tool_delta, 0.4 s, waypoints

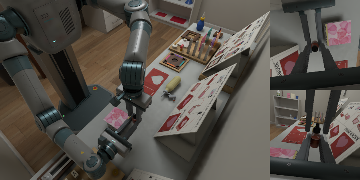R -9 660 365, 59 8 80, 81 0 -59, 23. L -15 620 357, 0 100 0, -82 0 58, 33. Base. Camera 778, -2 78 63, 100 2 0

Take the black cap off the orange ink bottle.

R500500500500500500494 L499500499500500601500 B500500500
